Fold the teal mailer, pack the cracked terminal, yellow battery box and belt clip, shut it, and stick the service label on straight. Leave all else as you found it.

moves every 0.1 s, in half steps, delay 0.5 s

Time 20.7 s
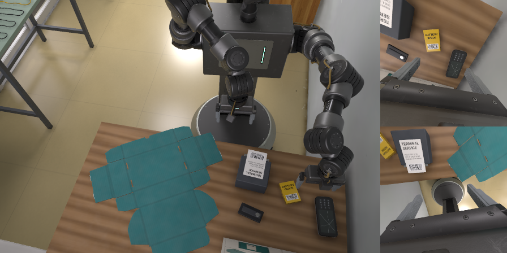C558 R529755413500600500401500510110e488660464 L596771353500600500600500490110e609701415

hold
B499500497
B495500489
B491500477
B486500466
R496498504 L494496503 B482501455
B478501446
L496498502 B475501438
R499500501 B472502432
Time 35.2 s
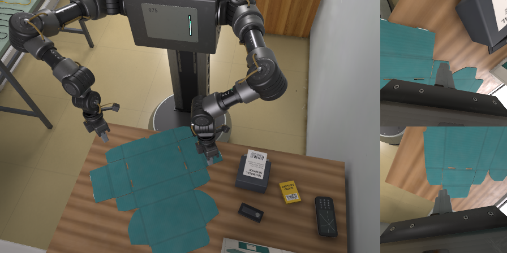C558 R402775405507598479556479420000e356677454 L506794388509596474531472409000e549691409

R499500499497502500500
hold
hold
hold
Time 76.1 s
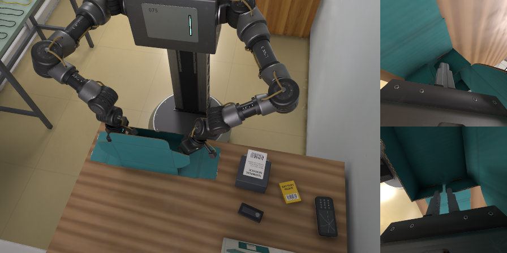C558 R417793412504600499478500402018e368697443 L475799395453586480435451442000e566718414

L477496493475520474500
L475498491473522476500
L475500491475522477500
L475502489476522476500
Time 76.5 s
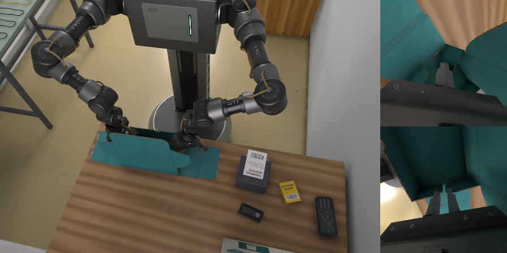C558 R417793412504600499478500402018e368697443 L471798395463587468421452461000e554714410

L477502487476522476500
L477502484477524474500
L479502481477524474500
L481502480477524474500
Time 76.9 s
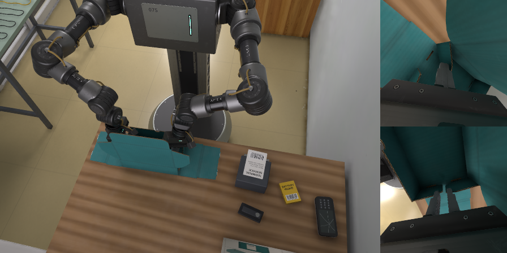C558 R417793412504600499478500402018e368697443 L466797394472586458410461481000e540710408

L482502478479522476500
L488500486488514484500
L498500496
L522496517504502496500e506486500
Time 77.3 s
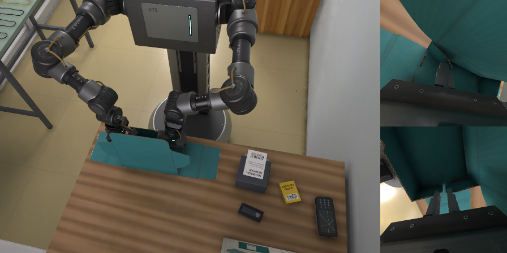C558 R417793412504600499478500402018e368697443 L462797392478582448403475501000e527709408

L546492536508502494500e518476495
L561480537512504489500
L569472528516506488540
L566466516515506489500
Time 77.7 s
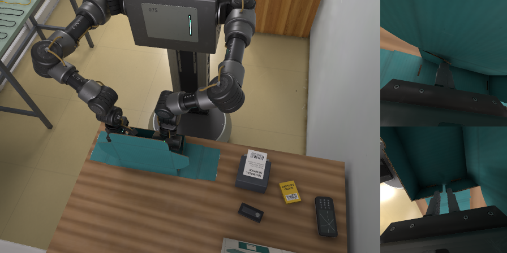C558 R417793412504600499478500402018e368697443 L458797388483578440402492517000e518708410

L556468513514504491500
L533478508508502494500
hold
hold
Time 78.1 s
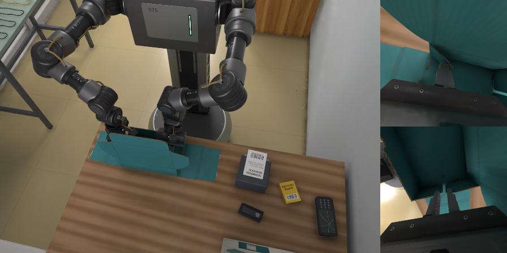C558 R416793412504600499478500402018e368697443 L465795393485581444402495519000e521704409

hold
hold
hold
hold
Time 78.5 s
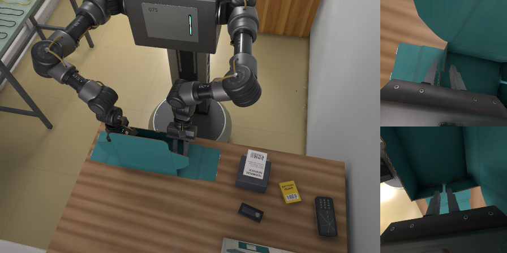C558 R417793412504600499478500402018e368697443 L476789396488586451402500522040e531697408

L501526501
L503550503500498500500
L504568504
L502564504500498500460
